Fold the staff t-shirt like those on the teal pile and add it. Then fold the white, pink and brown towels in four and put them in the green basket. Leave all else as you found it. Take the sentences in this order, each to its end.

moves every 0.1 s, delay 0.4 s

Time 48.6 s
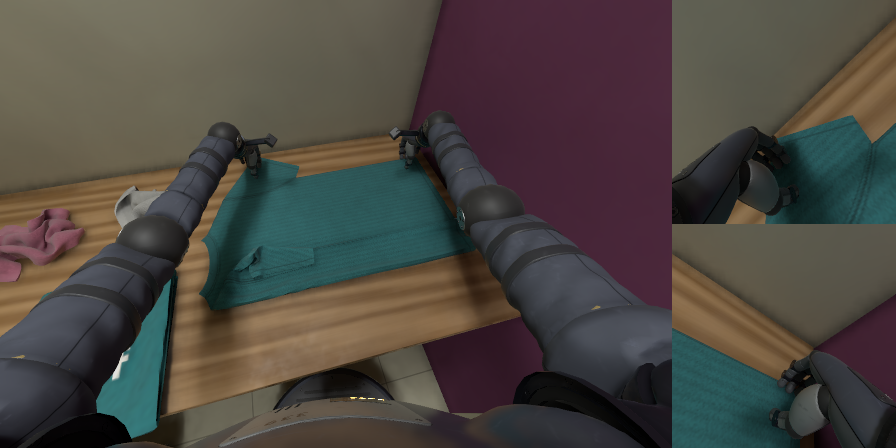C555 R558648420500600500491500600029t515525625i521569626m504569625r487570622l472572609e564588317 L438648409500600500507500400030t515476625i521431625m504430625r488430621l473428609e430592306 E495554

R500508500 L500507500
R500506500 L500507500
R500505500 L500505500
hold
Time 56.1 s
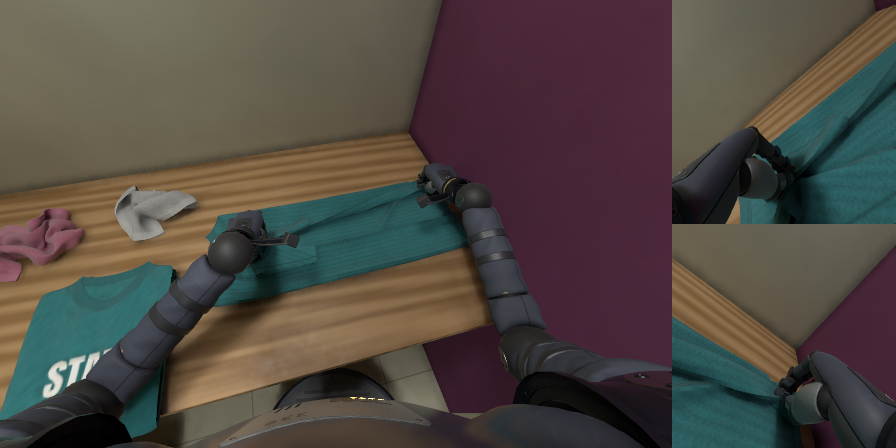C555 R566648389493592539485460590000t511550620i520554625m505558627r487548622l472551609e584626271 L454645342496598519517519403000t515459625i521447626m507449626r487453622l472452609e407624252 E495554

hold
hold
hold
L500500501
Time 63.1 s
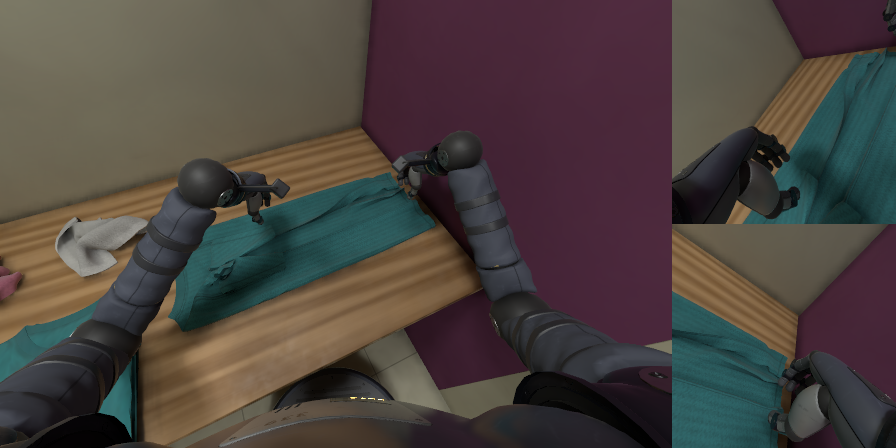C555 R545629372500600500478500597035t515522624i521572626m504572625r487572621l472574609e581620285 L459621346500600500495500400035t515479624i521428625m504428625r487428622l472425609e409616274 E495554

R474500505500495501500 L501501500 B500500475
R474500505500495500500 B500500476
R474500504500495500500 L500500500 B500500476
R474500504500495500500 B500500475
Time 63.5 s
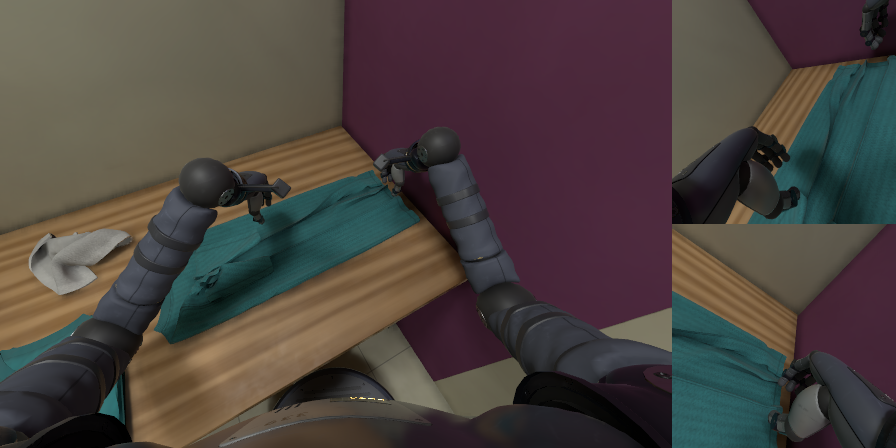C555 R535629374500600500471500596035t515522624i521572626m504572625r487572621l472574609e575619289 L460621346500600500494500400035t515479624i521428625m504428625r487428622l472425609e409616274 E495554

R474500503500496500500 B500500476
R474501503500496500500 B500500476
R474501502501495500500 L499501499 B500500477
R475500502501495500500 B500500478
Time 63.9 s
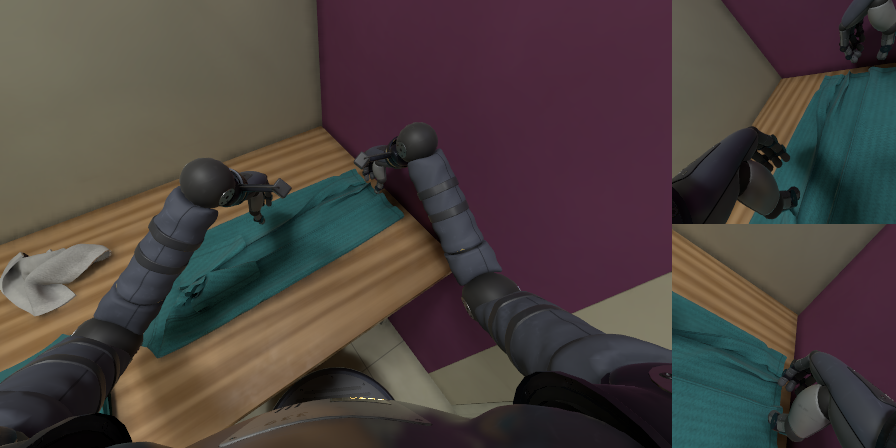C555 R523629376500600499463501593035t515522624i521572626m504572625r487572621l472574609e569617293 L460621346500600500494500400035t515479624i521428625m504428625r487428622l472425609e410616274 E495554

R475500501500495500500 L499500499 B500500479
R476500501500496501500 L498500500500499500500 B500500479
R477501500500496501500 L498500500 B500500480
R478501500500496500500 L498501499 B500500482
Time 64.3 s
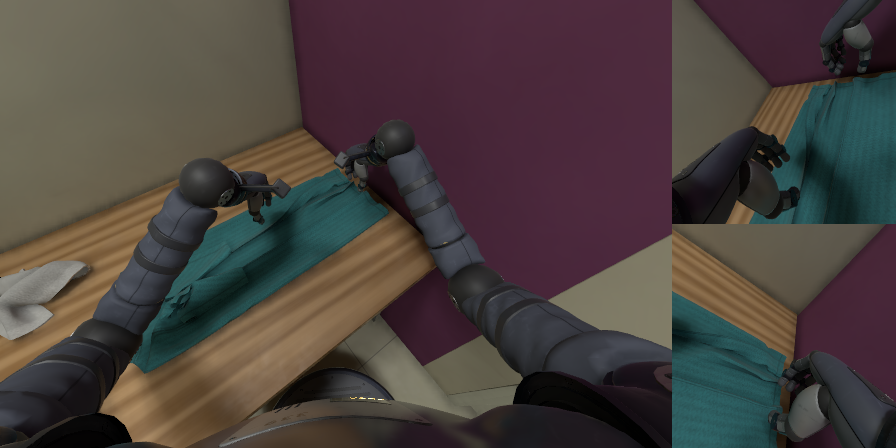C555 R512629377500600500457500590035t515522624i521572626m504572625r487572621l472574609e563615296 L459621346500600500494500400035t515479624i521428625m504428625r487428622l472425609e409616274 E495554

R479500500500496500500 L498501499 B500500483
R479500499500496500500 L498500499 B500500484
R481501499500497500500 L498500499500499500500 B500500485
R483500499500497500500 L498500499 B500500487
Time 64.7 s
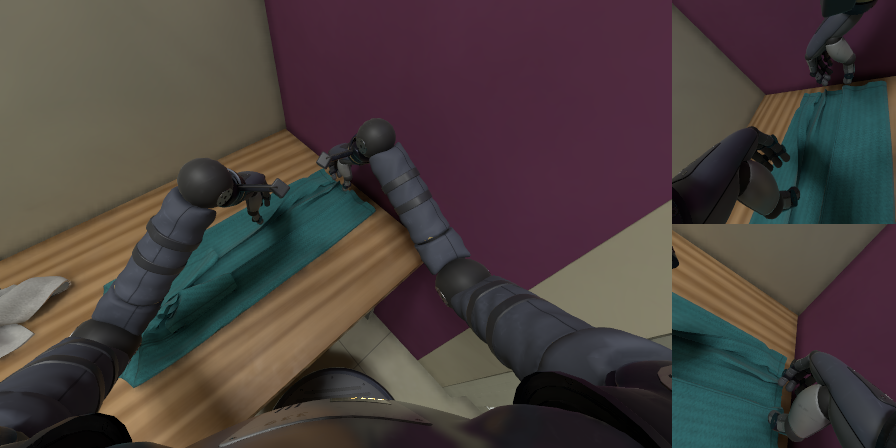C555 R503629378500600500452500588035t515522624i521572626m504572625r487572621l472574609e558614298 L459621346500600500495500400035t515479624i521428625m504428625r487428622l472425609e409616273 E495554

R485500499500497500500 L497500499 B500500488
R485500499500497500500 L497500499 B500500490
R487501499500498500500 L497501499500499500500 B500500491
R489501499500498500500 L497501498 B500500493
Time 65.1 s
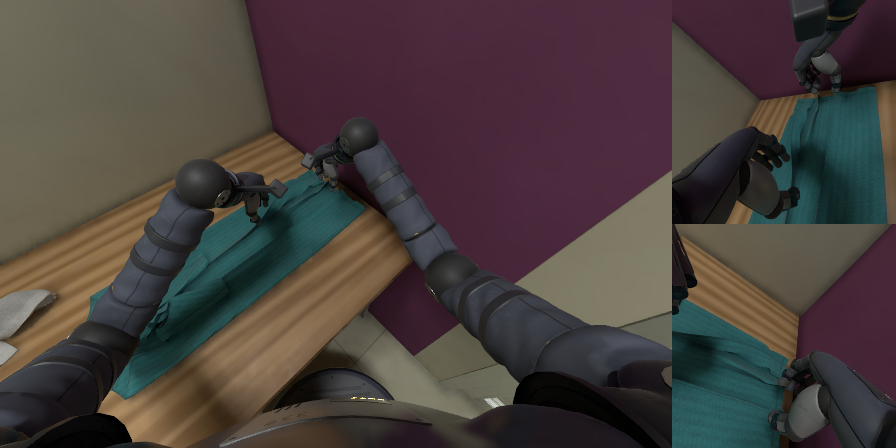C555 R495629377500600500448500585035t515522624i521572626m504572625r487572621l472574609e553613300 L458621346500600500496500400035t515479624i521428625m504428625r487428622l472425609e408616273 E495554

R491500499500498500500 L497501498 B500500494
R492500499 L497500499500499500500 B500500496
R493500499501499500500 L497500499
R495500499 L496501498
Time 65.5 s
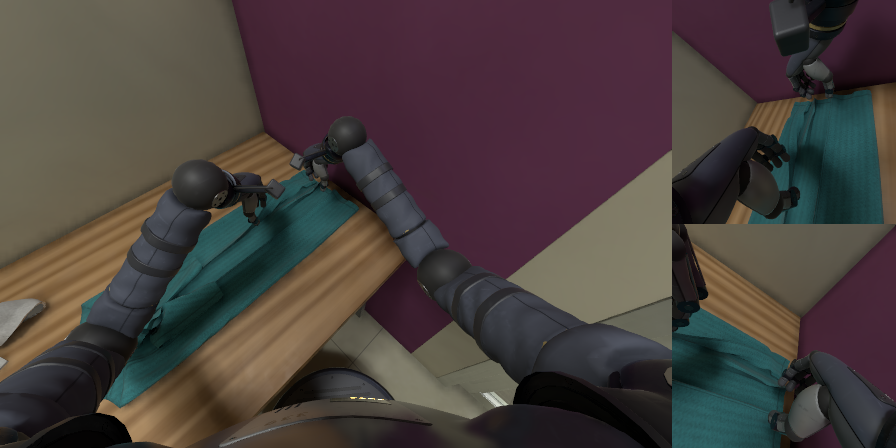C555 R488629377500600499444501583035t515522624i521572626m504572625r487572621l472574609e549611301 L456621345500600500497500400035t515479624i521428625m504428625r487428622l472425609e408616272 E495554

R496500499500499500500 L497501498500499500500
R497501500 L498500499
L499500500
R500501500
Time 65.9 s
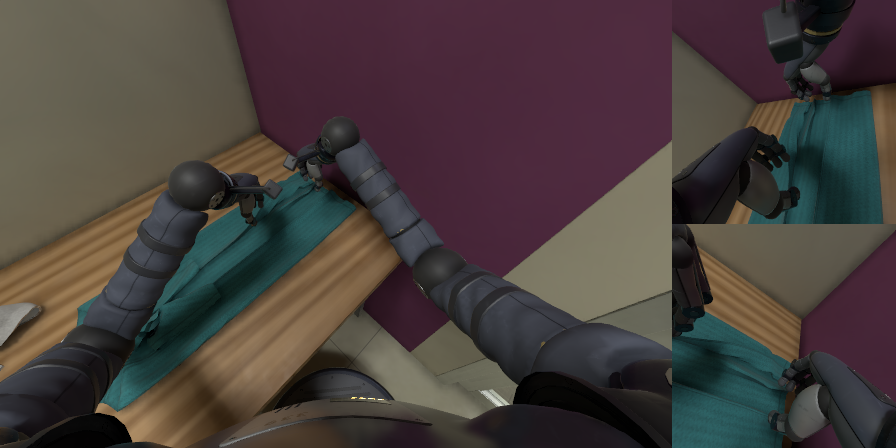C555 R485629377500600500443500582035t515522624i521572626m504572625r487572621l472574609e547610301 L455621345500600500498500400035t515479624i521428625m504428625r487428622l472425609e407616272 E495554

hold
hold
R503500497500499500500t500502500i500498500r500497500l500498500 L498501511500503500500i500499500r500502500l500503500
R507501494500498500500t500508499i500495499m500498500e513502500 L497501523500506500500t501490499i500504500m500502500
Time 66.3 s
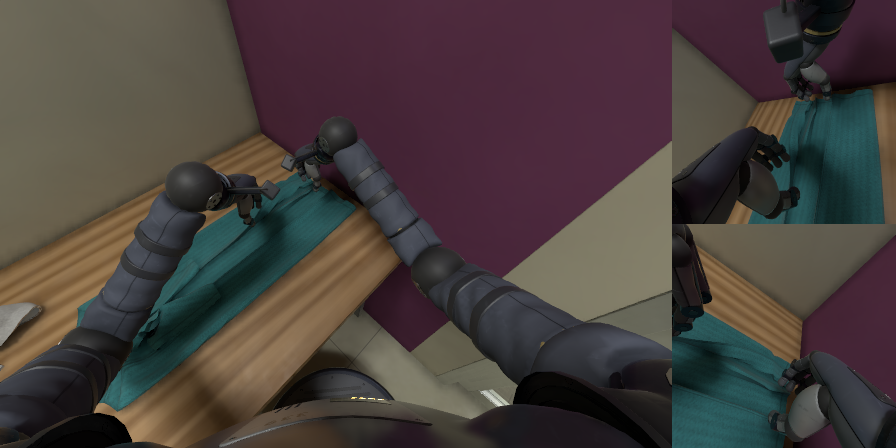C555 R484629377500600500442500582035t515522624i521572626m504572625r487572621l472574609e547610301 L454621344500600500499500400035t515479624i521428625m504428625r487428622l472425609e406616271 E495554

R510502492500498500500t500502500i500498500m500497500e521501501 L497501533500508500500t500497500i500502500
R512503492500498500500t500506499i500496499e525500502 L498502538500510500500t501490498i500505499m500503499
R513504491500497500500t500498500i500501500m500499500e526500501 L498504541500512500500t501480494i499511497m500507498
R513504490500496500500e527499501 L499506543501513500500t500497500i500502500m500501500
R512505491500496501500e527497501 L503507544501514500500t499509502i500497501m500498501
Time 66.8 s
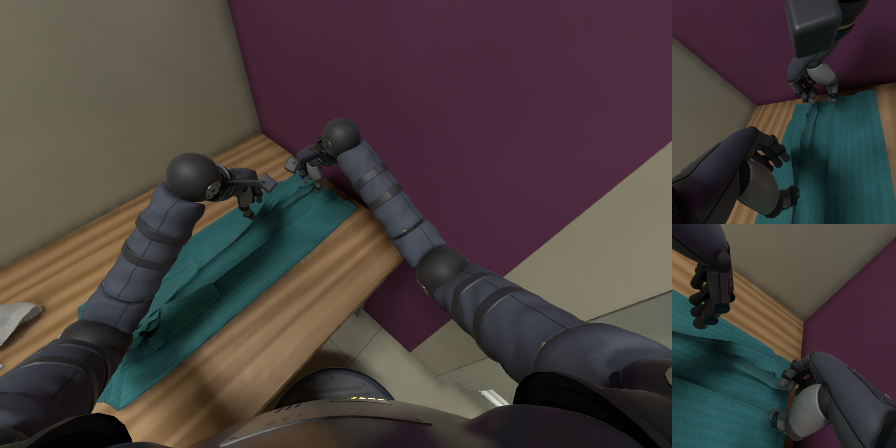C555 R486629375501600500441500581029t515526624i521569625m504571625r487570621l472573609e549611301 L454621351500600500493500400030t516475624i521429625m504429625r487430622l472428609e407615274 E495554

R512506492499496501500e525497500 L507509543501514500500
R512507493499496500500e519499498 L512510540501514500500
R510508494500496500500e514502496 L516512537501513500500
R508509496500496500500 L518515533501511500500
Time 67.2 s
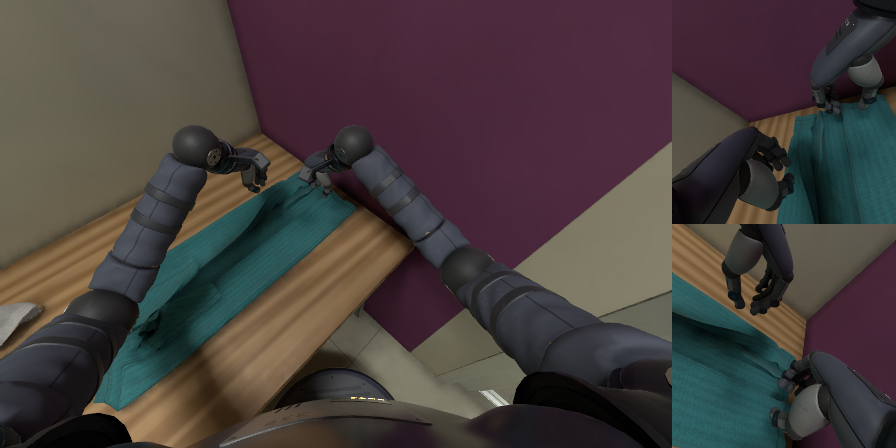C555 R492630371501600501437500578028t515525624i521569625m504569625r487569621l472572609e560611302 L453623369500600500475500403014t516464622i521436624m504433624r487430622l472428609e409609282 E495554

R508510497500497500500 L518518529500509500500
R507510498500497500500 L518520526500508500500
R506510499500497500500 L517520523501507500500
R505509500500498500500 L515518518501506500500
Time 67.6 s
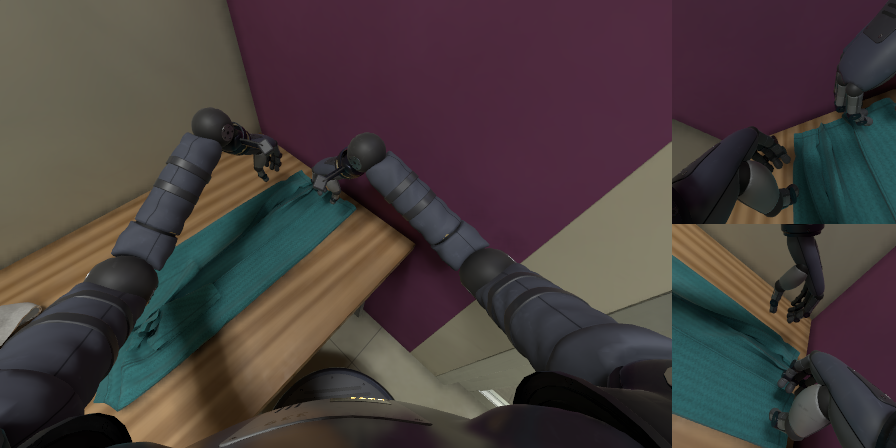C555 R496634368500600500432500573029t515525624i521569625m504569625r487569621l472572609e570611300 L459629387500600500455500411030t515476624i521431625m504430625r487430622l472428609e418601296 E495554

R504507500500498500500 L513515514501505500500
R502504499 L508509507
R500502499 L503503502
hold
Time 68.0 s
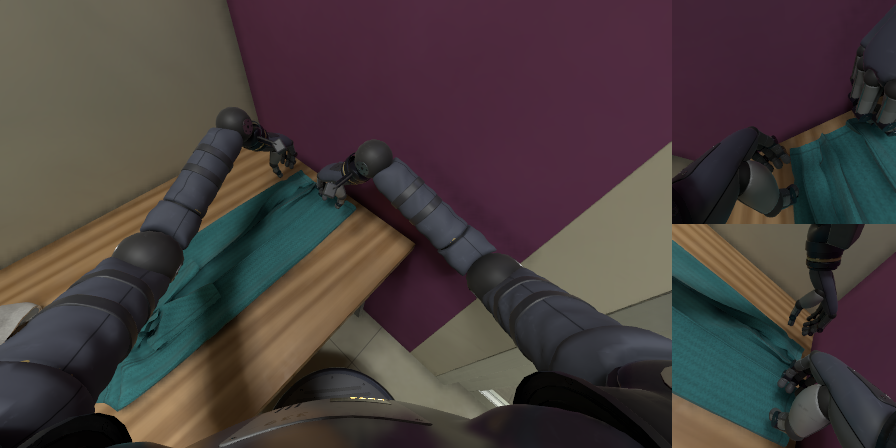C555 R499638368500600500429500571029t515525624i521569625m504569625r487569621l472572609e572612299 L466637397500600499446499416030t515476624i521431625m504430625r487430622l472428609e429596303 E495554

hold
R500505500 L501505501500501500500
R501510500500501500500 L503510502
R501514500499502500500 L505514503500502500500
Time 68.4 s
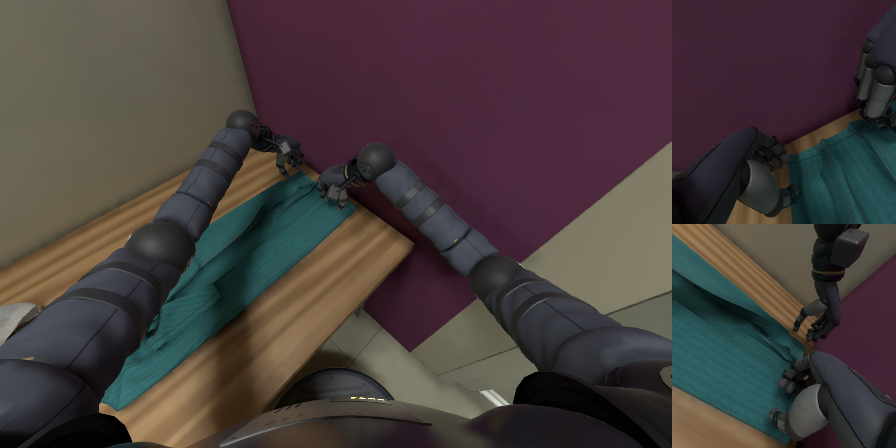C555 R500639367500600500428500570029t515525624i521569625m504569625r487569621l472572609e573612298 L468639399500600500444500417030t515476624i521431625m504430625r487430622l472428609e432595304 E495554

R501515500499502500500 L505515503500502500500
R500513500500502500500 L505513502
R501511500 L504511501500501500500
R501507499500501500500 L502507501
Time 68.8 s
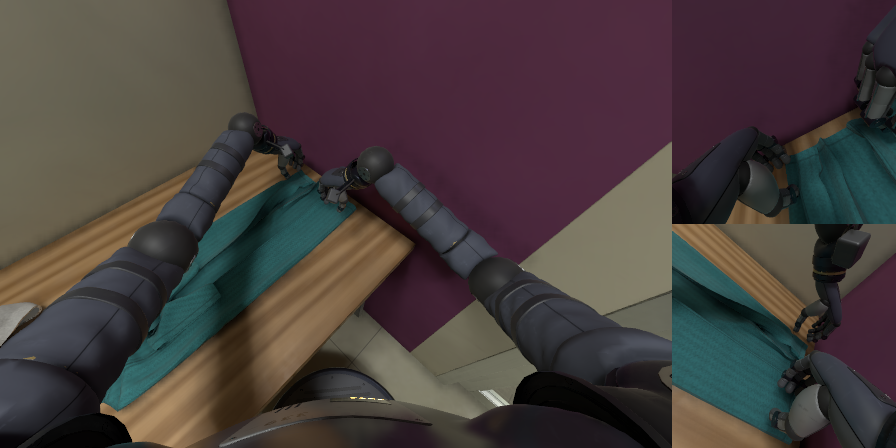C555 R500642367500600500429500571029t515525624i521569625m504569625r487569621l472572609e573613297 L469642400500600500442500418030t515476624i521431625m504430625r487430622l472428609e434594305 E495554

hold
hold
hold
L499501499
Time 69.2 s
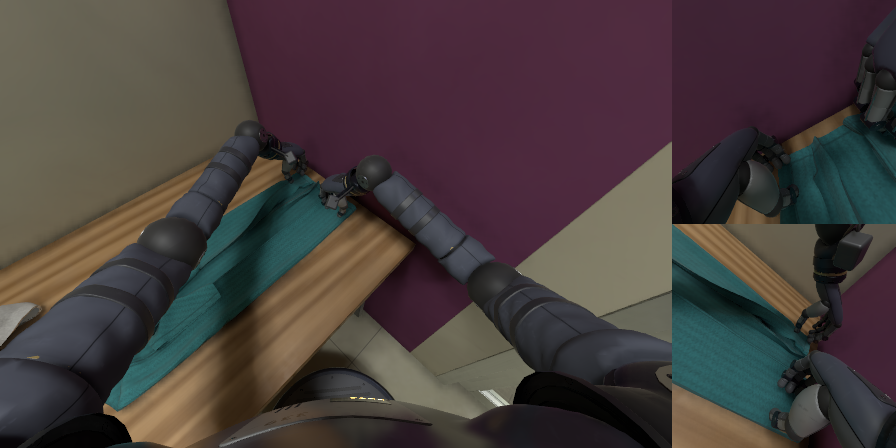C555 R500647367500600499431500572029t515525624i521569625m504569625r487569621l472572609e572614296 L471647401500600500441500419030t515476624i521431625m504430625r487430622l472428609e437593306 E495554

R500503501 L500504499
R500507500 L500507500
R499509500 L500509500
R500509500 L500507500
R500507500 L500505500
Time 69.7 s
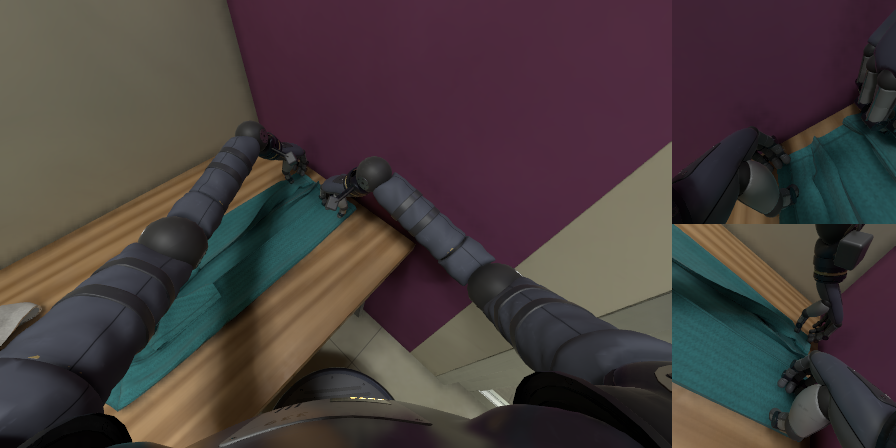C555 R500647368500600500431500572029t515525624i521569625m504569625r487569621l472572609e572614296 L471647401500600500441500419030t515476624i521431625m504430625r487430622l472428609e437593306 E495554

R500505499
R500506499 L500504500
Rt500499501 Lt500500501i500499501
R501505500
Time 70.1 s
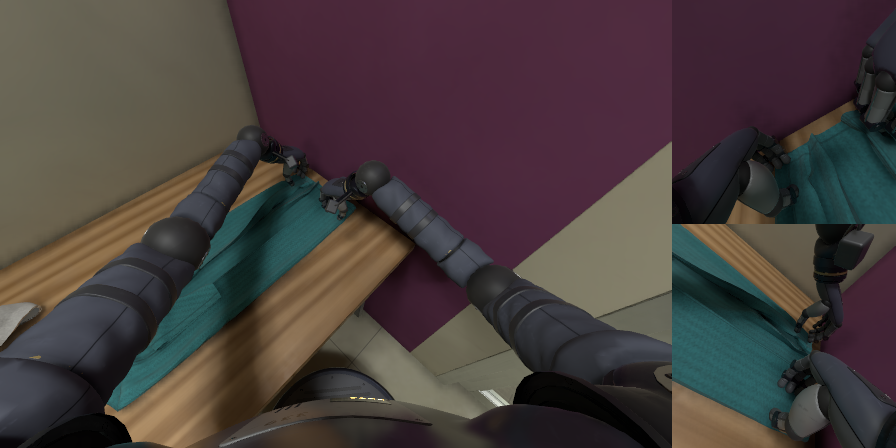C555 R500650368500600500431500572029t515525624i521569625m504569625r487569621l472572609e572615295 L471650401500600500441500419030t515476624i521431625m504431625r487430622l472428609e438593306 E495554

L499505500
Rt500498501
Ri501501501m500501501 L500505500
Lt501500500
hold
Rt500497500
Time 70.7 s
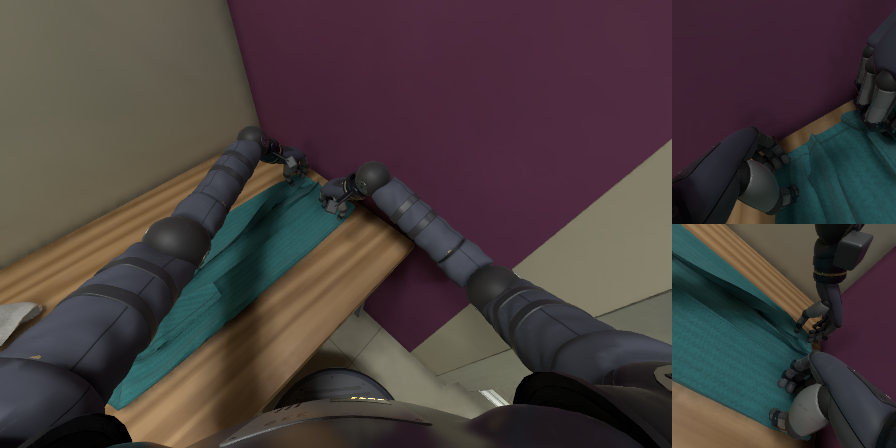C555 R500650368500600500431500572028t515525625i521569625m504569625r487569621l472572609e572615295 L471650401500600500441500419029t515476625i521431626m504431625r487430622l472428609e438593307 E495554

Ri500501500 Lm500500501
Rt500505500i500494500m500496500r500497500l500496500 Lt501494500i500504500m500504501r500504500l500504500
Rm500495500r500496500l500495500 L499506499t500494500i500506500m500505500r500505500l500505500
Ri500493500m500495500r500496500l500495500 Lt500494500i500506500m500506500r500505500l500505500
Rt500506500i500493500m500495500r500496500l500495500 L498506499t500494500i500507500m500506500r500505500l500505500
R500505500t500507500i500493500m500495500r500496500l500495500 L498506499t500493500i500507500m500505500r500505500l500505500
Rt500507499i500492499m500494500r500496500l500495500 L498506499t500492499i500507499m500506499r500505500l500505500
Rt500508499i500491499m500494500r500496500l500495500 L497506499t501491499i500509499m500506500r500505500l500505500
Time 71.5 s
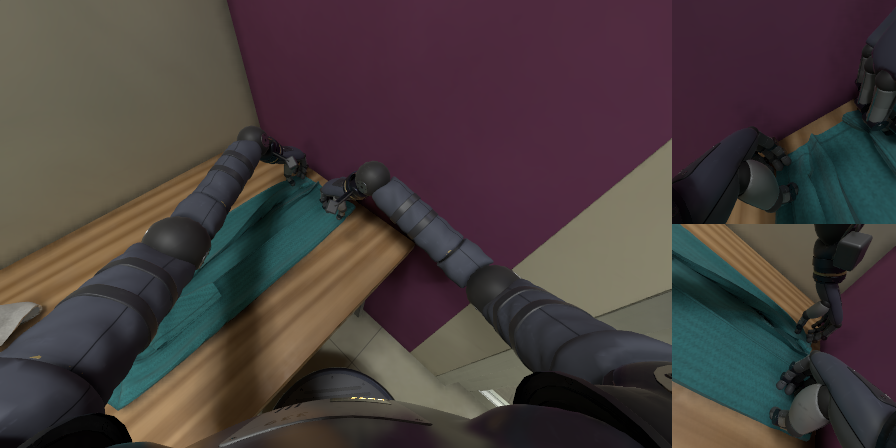C555 R500650368500600500431500572021t515528625i521564626m504565626r488566621l472568609e572615296 L471650401500600500441500419022t515472625i521435626m504436625r487434622l472433609e438593307 E495554

Rt501508499i500492499m500494500r500496500l500495500 L497506498t501491499i500509499m500505500r500505500l500505500
Ri500493499m500494499r500496500l500495500 Lt501497499m500505500r500505500l500505500
Rt501502499i499492498m500494499r500496500l500495500 L498506499i500509498m500506499r500505500l500505500
Ri499493498m500494500r500496500l500495500 L498506498i500504499m500506499r500505500l500505500
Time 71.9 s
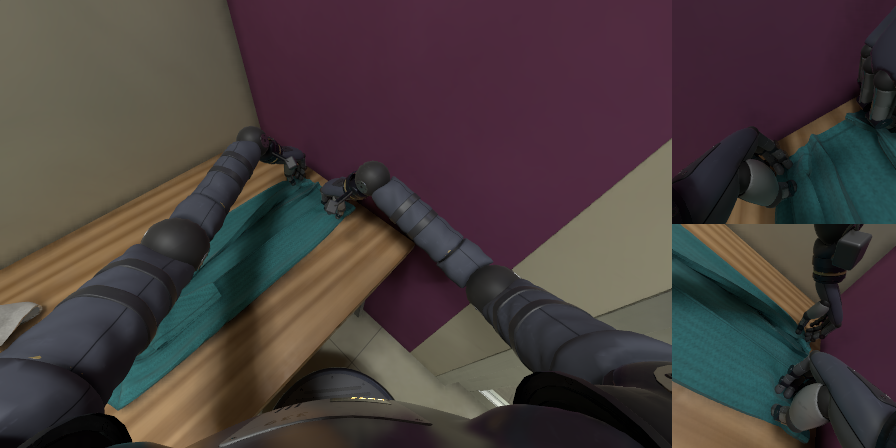C555 R500650368500600500431500572010t514532625i521557626m504558626r488561621l472562609e572615295 L471650401500600500441500419011t514468625i521441626m504443625r487440622l472439609e437594306 E495554

Rm500495500r500496500l501495500 L497505498m500506499r500506500l501505500
R501505500m500495500r500496500l501495500 Lm500505500r500506500l501505500
Rt502517495i499492497m500497498r500492500l500495500 L498505499t501490498i499506498m500502499r500505500l500504500
Rt504531487i498485493m501494495 Lt503475490i498515494m501505496l500503500
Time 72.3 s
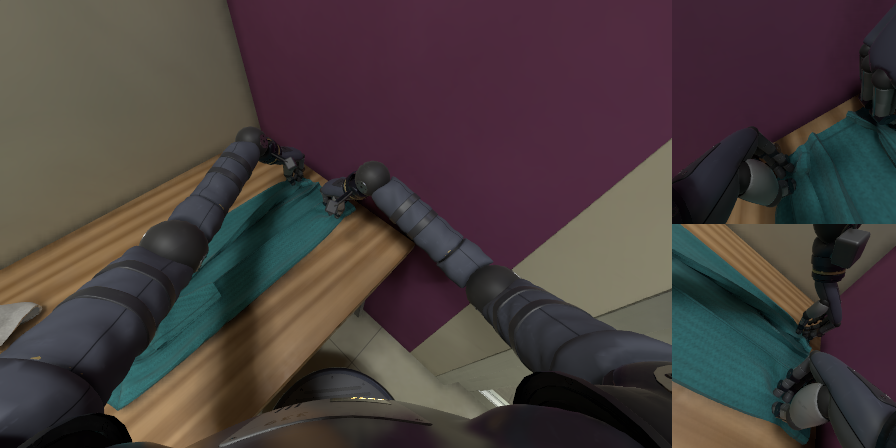C555 R500650368500600500431500572003t514533625i521551626m504551625r487556621l472555609e572615295 L470650400500600500441500419004t514466625i522447626m504448625r487447622l472445609e437595305 E495554

Rt506542479i498479489m501491494l500498500 L499505499t505463482i498522490m501509494
R501505500 Lt506461479i498524489m501510494
R500506500
Rt505539478i497477488m500490494 L499506500i498524488m501510495
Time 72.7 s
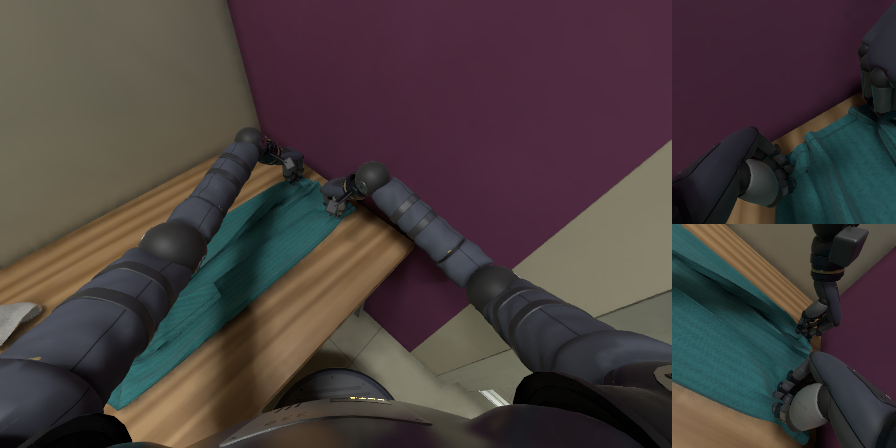C555 R500650368500600500431500572000t515536624i522549625m504549625r487549622l472549609e572615295 L470650400500600500441500419000t515463624i521448626m504450625r487453622l472451609e436595305 E495554

Ri497476488m500489494 Li497525488m500509496
hold
hold
Rt504539478
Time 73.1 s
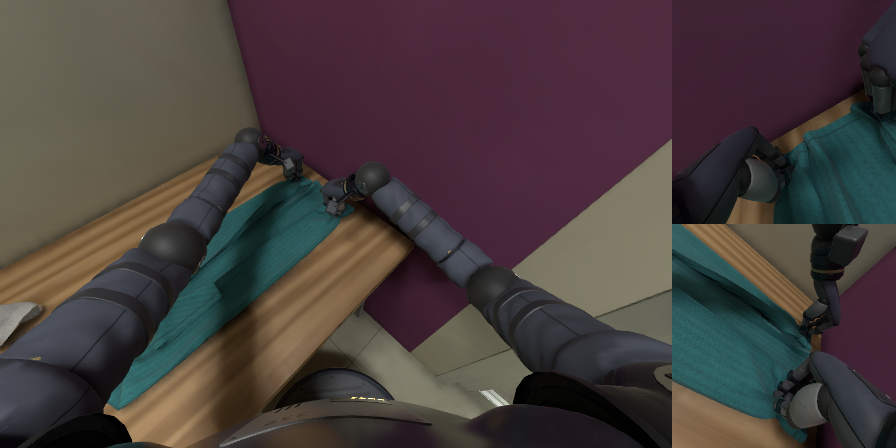C555 R500650368500600500431500572000t515538624i521551626m504549625r487547621l472549609e572615295 L470650400500600500441500419000t514454621i522448626m506452624r487453622l472451609e436595305 E495554

Rm497489494 L500505499m498510494
hold
R501502500t504540478 L500501499
R501497499i496476487m502490495 L499496500t507473484i496523488m503510495
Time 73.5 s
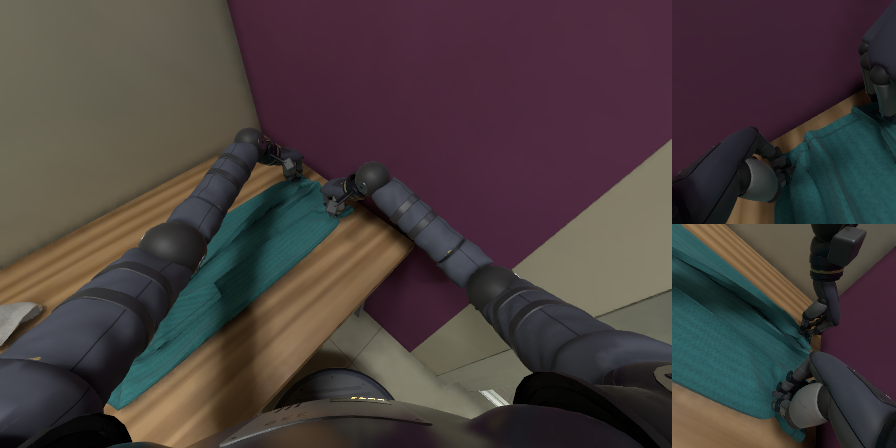C555 R500650368500600500431500572000t517537624i522550626m508549625r487547621l472549609e572615295 L469650400500600500441500419000t515454622i523448626m507452625r487453622l472451609e436595305 E495554

R500491499i496475487 L497490500500501500500
R498485498 L496484499
R497481496 L495481497t507473484
R496479495 L495480497
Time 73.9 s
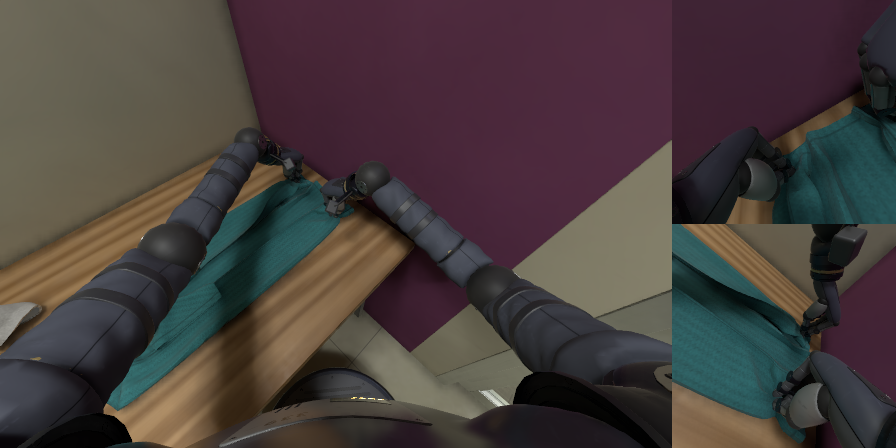C555 R500649367500600499431500572000t516538624i522551626m503546624r487547621l472549609e572615295 L469649399500600500441500419000t513450620i522451625m502453624r487453622l472451609e436595304 E495554

R495478494 L493478496
R493478492 L491477494499500500500t507473483m503511494
R491477490 L488477491
R489476488 L486476490t503494498i498507497m502501499r500496500l500496500
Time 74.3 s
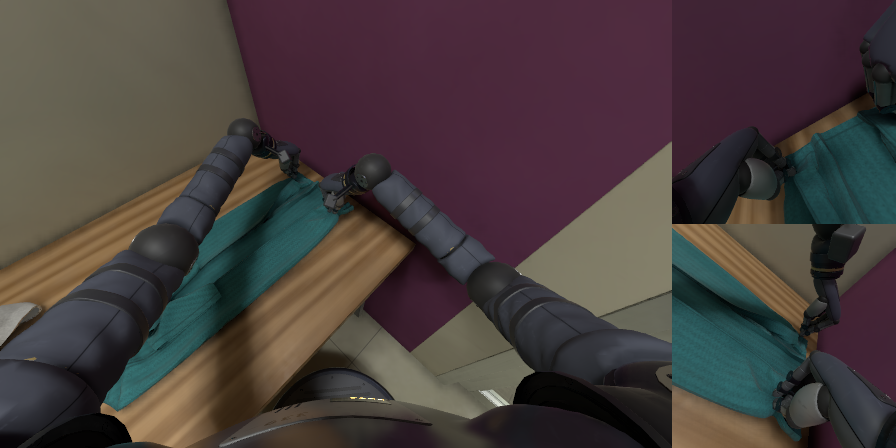C555 R499643366500600500431500572000t516539624i522551626m503546624r487547621l472549609e572614296 L468643399500600500440500420000t513450620i522452625m502453625r487453622l472451609e433596304 E495554

R487476486 L485476488
R487477485 L486476488m501502498
R486477485 L485478487t503487493i498513494m501504497
R486478486 L485479487t502493496i499510496m500503498
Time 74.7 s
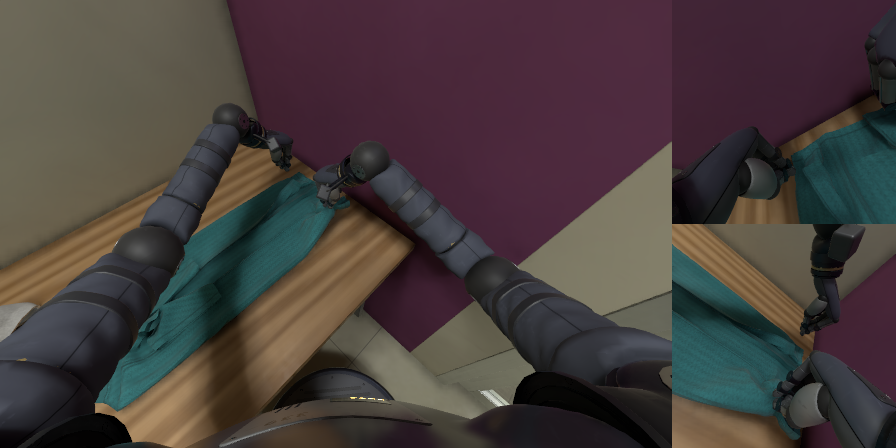C555 R495631362500600500431500572000t516539624i522551626m503546624r487547621l472549609e570612299 L463631395500600500441500420000t514450621i522450625m503452625r487453622l472451609e425596302 E495554

R487481486e493492509 L485481486t501500498i500506498m500501499
R487483486e498488512 L486483487t500507501i500502500m500499501
R489486488e498488511 L488486489t499507501m500499501
R491488490e498489509 L490488490
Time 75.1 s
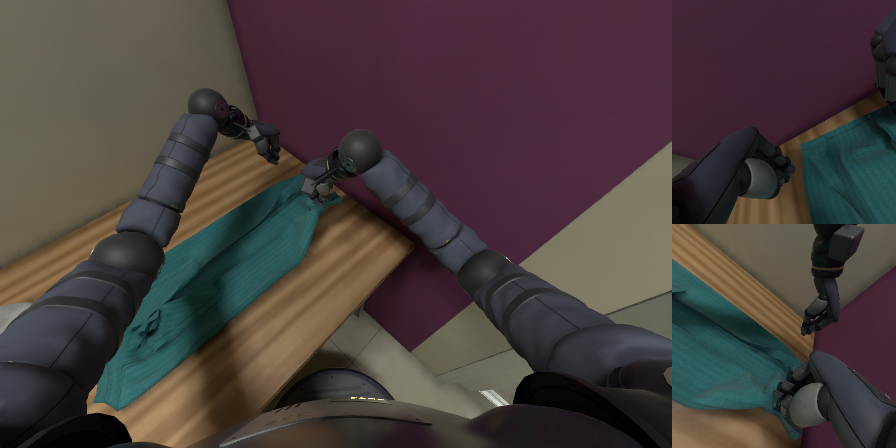C555 R489622356500600500431500572000t516539624i522551626m503546624r487547621l472549609e566610301 L456621390500600500441500420000t514450621i522448626m504451625r487449622l472447609e418596300 E495554

R494492493e499492506 L494492493i500501500
Lt499504501
L500500500
hold
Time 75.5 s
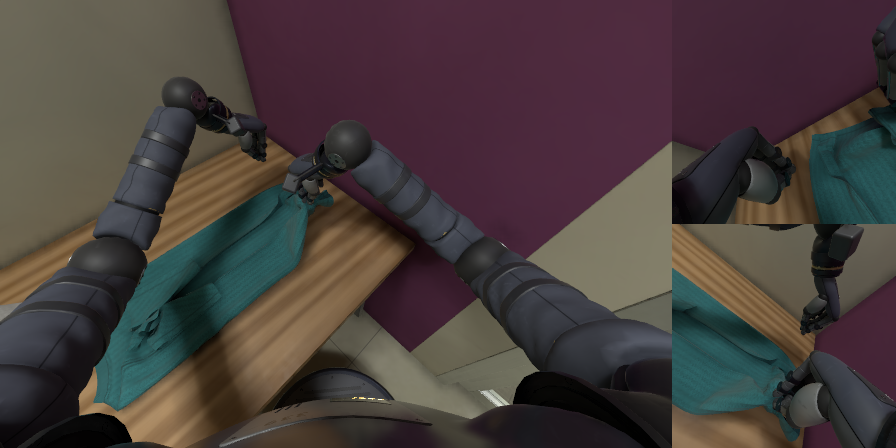C555 R484615350500600500431500572000t516539624i522551626m503546624r487547621l472549609e565606306 L451615385500600500440500420000t514454620i523449626m504452625r487449622l472447609e412596297 E495554

hold
Lm499498501
Lt499504501
hold
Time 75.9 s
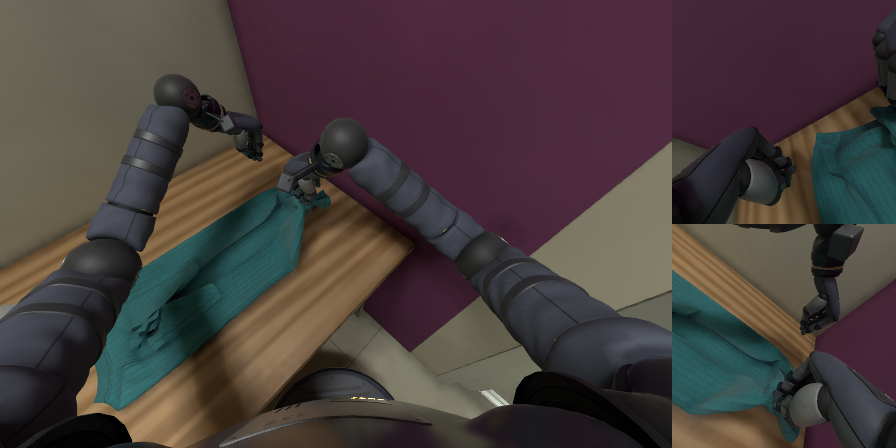C555 R484614350500600500431500572000t516539624i522551626m503546624r487547621l472549609e566605306 L450614384500600499440500420000t514455620i523449626m504452625r487449622l472447609e412596297 E495554

hold
R503504504 L503504503t499504501i500499500m500498500r500498500l500498500
R506509508 L506507505t499511502i500490502m499491501r500491500l499492501
R509513511 L509509507t500520502i501479502m500484500r500481500l498482501
R511515512 L510510509t501521501i499478500m500481500r500479500l499481500
R512516514 L511512510501500500500t501515501i499483500m501487499l501485499
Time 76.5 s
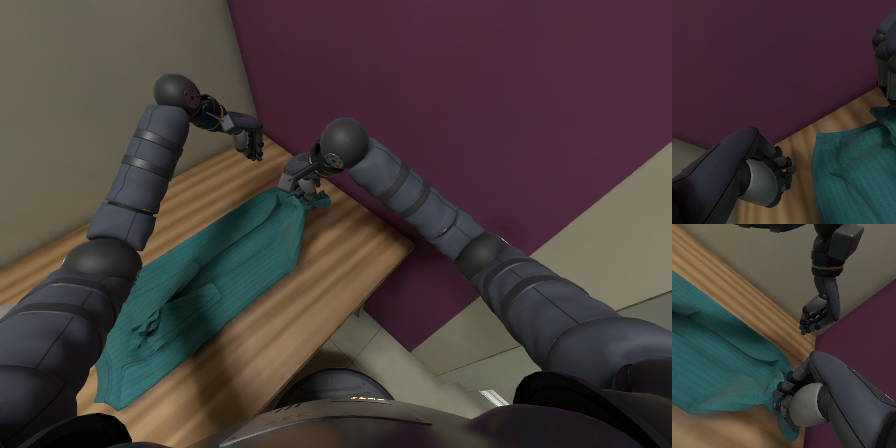C555 R484614350500600500431500572000t516539624i522551626m503546624r487547621l472549609e566605306 L450614384500600499440500420000t513458621i523449626m503450626r487449622l472447609e412595297 E495554

R512518514 L511514509i498493499m501490500l501492499
R511520514501500500500 L512515509t501502501i499498499l501496500
R511521514 L512515510r500499500l501498500
R510521514 L513515510
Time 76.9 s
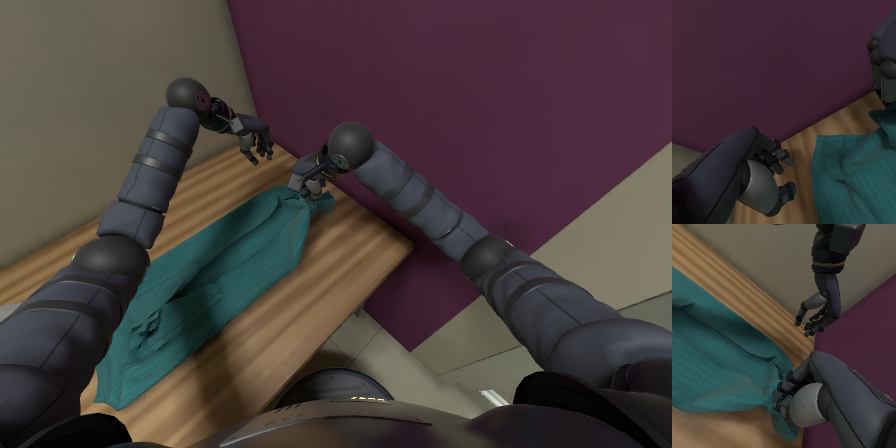C555 R488620355500600499431501572000t516539624i522551626m503546624r487547621l472549609e569606304 L454618388500600499440500420032t513478623i523429627m502433626r487430622l471429610e416595299 E495554

R509522513 L512515509t501499500i499501499
R508522511 L511515508
R508521510 L510514507
R507520509 L510513506m501500500
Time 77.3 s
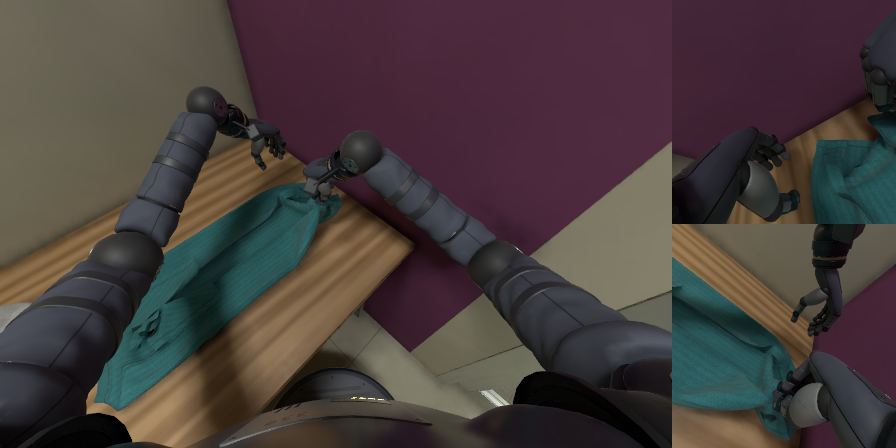C555 R493628361500600500431500572000t516539624i522551626m503546624r487547621l472549609e572608302 L459624392500600500440500420041t514482624i522425626m503426626r487426622l472423609e422596301 E495554

R506518508 L508512506
R504516506 L507511505
R503515505 L506511504
R502513503 L505509503
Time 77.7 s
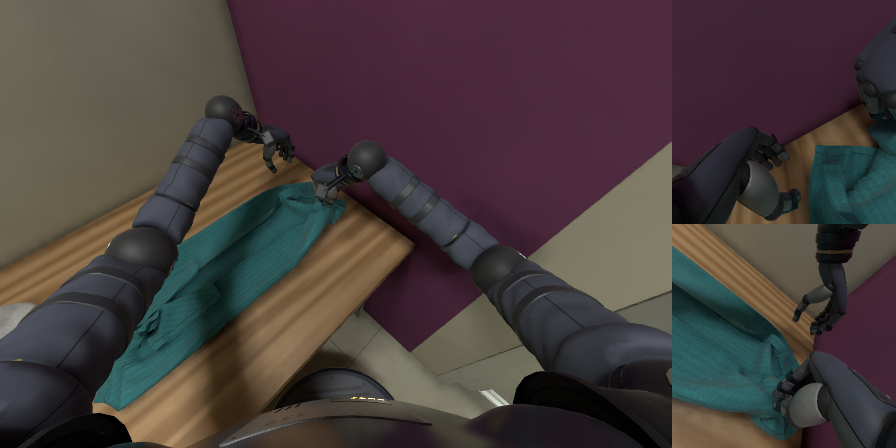C555 R496637366500600500431500572000t516539624i522551626m503546624r487547621l472549609e574609301 L464630395500600500440500420040t515481624i521426625m503426626r487425622l473423609e427595303 E495554

R501511502 L504507502
L502504501
R500502501
hold
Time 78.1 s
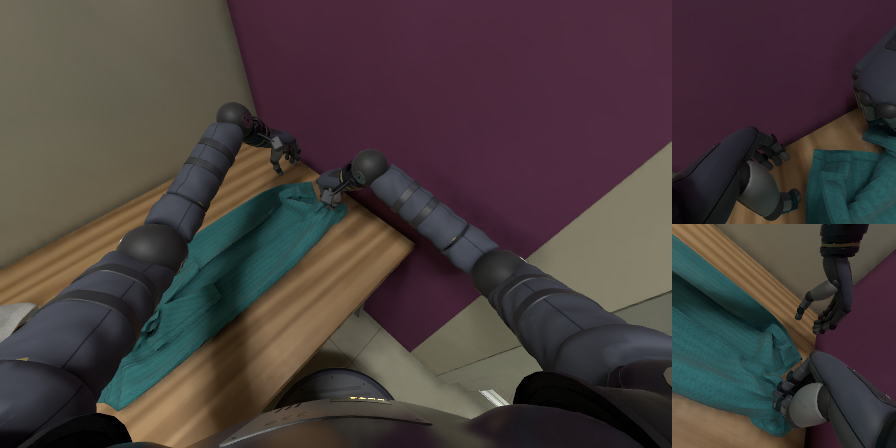C555 R498643368500600500431500572000t516539624i522551626m503546624r487547621l472549609e574610300 L467634397500600500440500420040t515481624i521426625m504426626r487425622l473423609e429595304 E495554

hold
hold
R501501499 L502501497500503500500t500502500i500497500m500497499r500497500l500498500
L504502494500507500500
R501501498 L505503493500510500500m500498500l500498500
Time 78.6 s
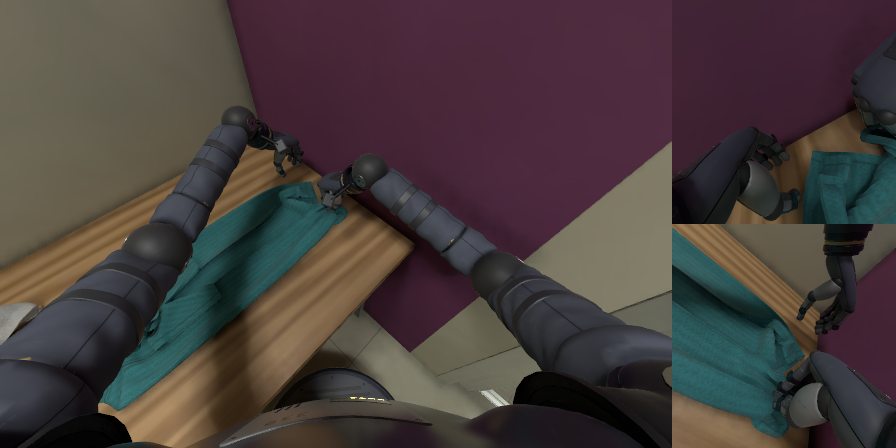C555 R498646369500600500431500572000t516539624i522551626m503546624r487547621l472549609e574611299 L468636398500600500440500420040t515481624i521426625m504426626r487425622l473423609e431595304 E495554

R501500498 L505504492500512500500
R501500498 L506506492500514500500
R501500498 L506508492500515500500
R501501497 L505509494500515500500
R501501497 L504509495500513500500
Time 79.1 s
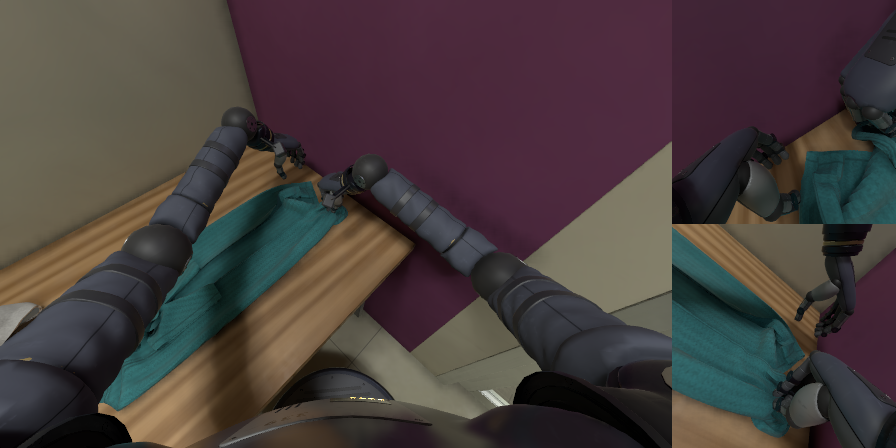C555 R498646368500600500431500572000t516539624i522551626m503546624r487547621l472549609e574611299 L469637395500600500432500427045t515483624i521423625m504423625r487423622l473421609e430595304 E495554

R501501497 L504510496500510499500
R501501498 L503511497500507500500
R501501498 L501511498500505500500
R501500498 L501509499500504500500
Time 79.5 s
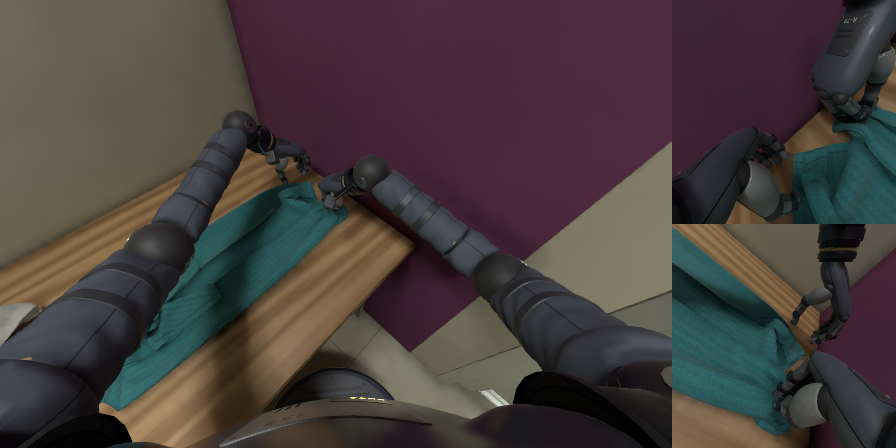C555 R499646367500600500431500572000t516539624i522551626m503546624r487547621l472549609e575611298 L472640392500600500418500443045t515483624i521423625m504423625r487422622l473421609e432594305 E495554

L501505500
hold
hold
hold
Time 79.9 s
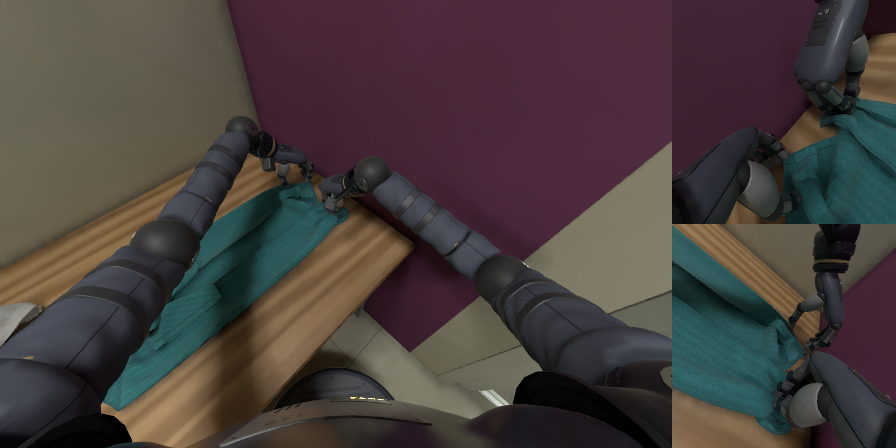C555 R499646367500600500431500572000t516539624i522551626m503546624r487547621l472549609e575612298 L473645391500600500412500452045t515483624i521423625m504423625r487422622l473421609e434593305 E495554

L499503500
R500501500 L500507500
L500509500
L500510500
L500508500
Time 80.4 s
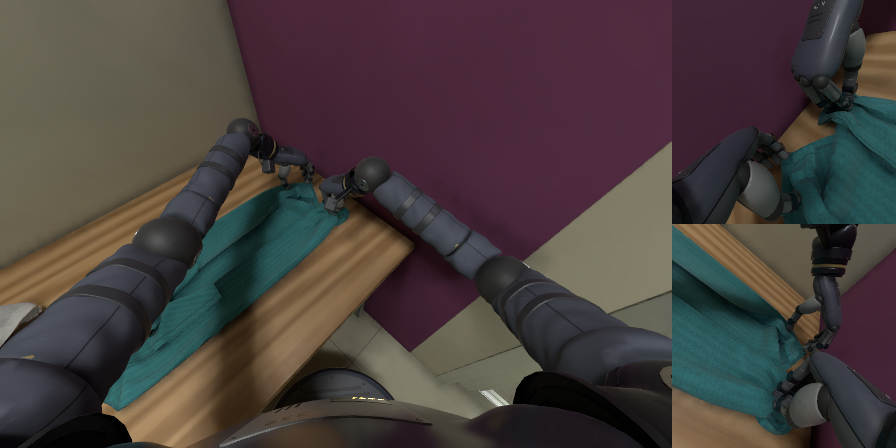C555 R499646366500600500431500572000t516539624i522551626m503546624r487547621l472549609e576612298 L473645391500600500412500453045t515483624i521423625m504423625r487422622l473421609e435593306 E495554

L501506499
L500505499
L500505500
L500505500t500500501
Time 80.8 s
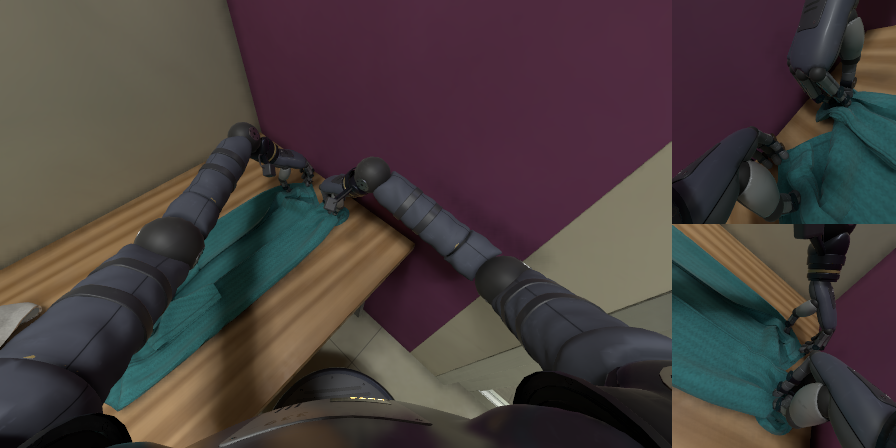C555 R499646366500600500431500572000t516539624i522551626m503546624r487547621l472549609e575612298 L473648391500600500412500453045t515483624i521423625m504423625r487422622l473421609e436593306 E495554

L500505500
hold
L500506500
hold
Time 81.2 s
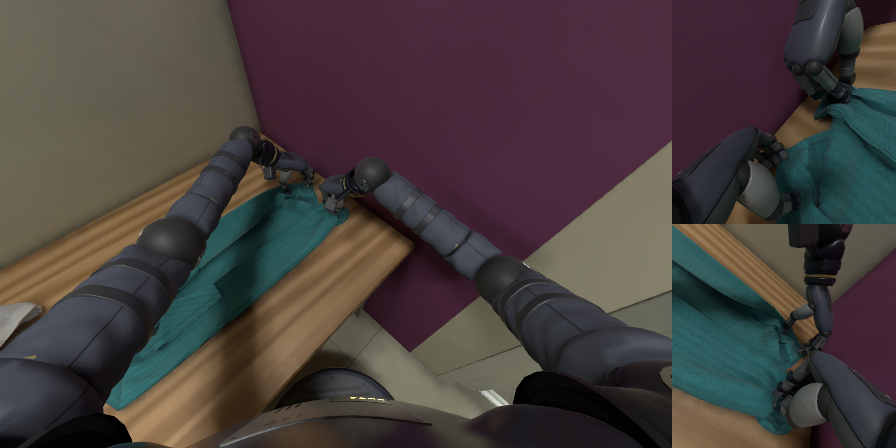C555 R499646367500600500431500572000t516539624i522551626m503546624r487547621l472549609e575612298 L473650392500600501412501453045t515483624i521423625m504424625r487422622l473421609e437593306 E495554

L499506499t501500500m499499500
Li501499501
hold
hold
Lt500495500i500505500m500505500r500505500l500504500
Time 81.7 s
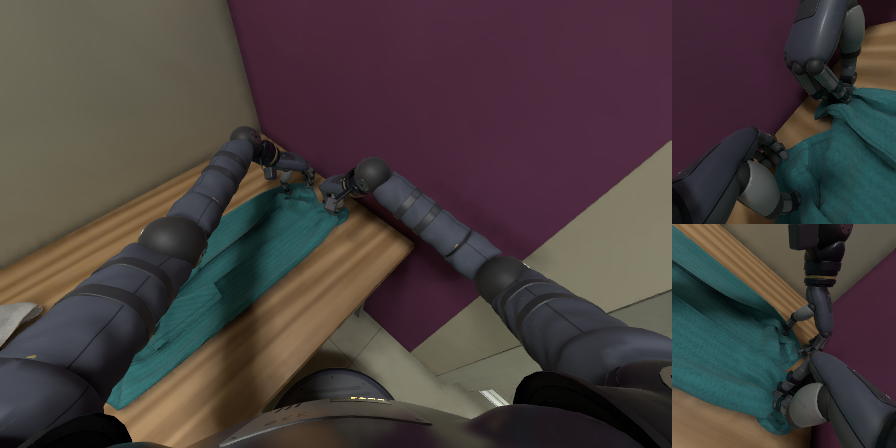C555 R499646367500600500431500572000t516539624i522551626m503546624r487547621l472549609e575612298 L473650392500600501412501453045t515484625i521424625m504424625r487422622l473421609e437593306 E495554

Li500506500
Lt500494500m501505500r500506500l500504500
L499507499t500495500i500506500m501505500r500506500l500505500
Lt500494500i500507500m500505500r500506500
Lm500505500r500506500l500505500
Lt500494500i500507500m500505500r500506500l500505500
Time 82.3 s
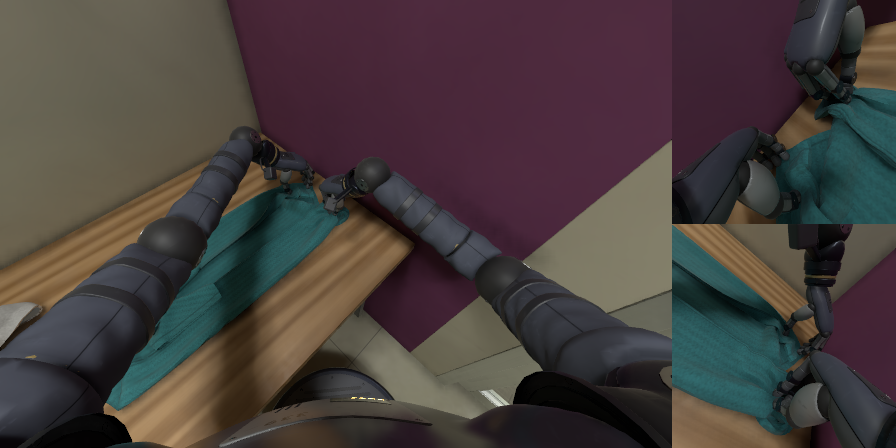C555 R499646367500600500431500572000t516539624i522551626m503546624r487547621l472549609e575612298 L473650392501600501412501453039t515481625i521427626m503427625r487427622l473424609e437593306 E495554

Lt500493499i500508499m500505500r500506500l500505500
Lt500493499i500509499m500505500r500506500l500505500
Lt500493499i500503499m500506500r500506500l500505500
Lt500494500m500505500r500506500l500505500
